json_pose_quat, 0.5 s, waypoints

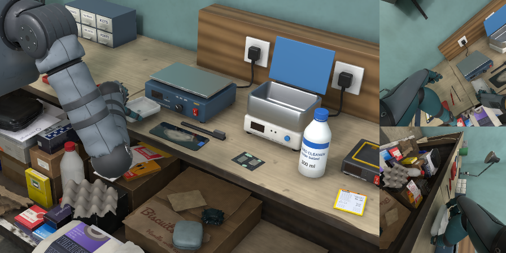R 411 -61 31, 73 -13 -67, 17 99 0, 50, tips 16 2 125, 14 90 125, 6 44 67, -10 40 60, -21 39 54. L 381 37 367, 0 0 -100, -100 0 0, 96, tips 15 12 123, 21 -106 124, 4 -106 125, -13 -107 122, -28 -104 102. Camera -532 -940 746, 70 50 -51, 59 -81 3
{"right": {"position": [0.411, -0.061, 0.031], "rotation": [0.407, 0.080, 0.909, -0.034], "gripper": 0.050, "thumb": [0.016, 0.002, 0.125], "index": [0.014, 0.090, 0.125], "middle": [0.006, 0.044, 0.067], "ring": [-0.010, 0.040, 0.060], "little": [-0.021, 0.039, 0.054]}, "left": {"position": [0.381, 0.037, 0.367], "rotation": [0.001, 0.707, -0.707, -0.001], "gripper": 0.096, "thumb": [0.015, 0.012, 0.123], "index": [0.021, -0.106, 0.124], "middle": [0.004, -0.106, 0.125], "ring": [-0.013, -0.107, 0.122], "little": [-0.028, -0.104, 0.102]}}

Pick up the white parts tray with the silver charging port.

{"right": {"position": [0.418, -0.079, 0.123], "rotation": [0.405, 0.117, 0.906, -0.050], "gripper": 0.035, "thumb": [0.018, 0.044, 0.118], "index": [0.018, 0.050, 0.119], "middle": [0.007, 0.044, 0.064], "ring": [-0.010, 0.041, 0.057], "little": [-0.021, 0.040, 0.052]}, "left": {"rotation": [0.000, 0.707, -0.707, 0.000]}}
